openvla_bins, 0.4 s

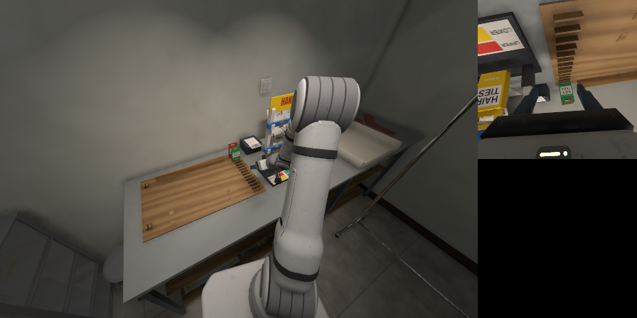R 107 33 854, -36 13 92, -89 24 -39, 78. Base. Head -14 41. Camera 715, 0 -75 -66

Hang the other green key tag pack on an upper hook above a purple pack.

75 100 172 144 130 124 180 128 128 128 128 128
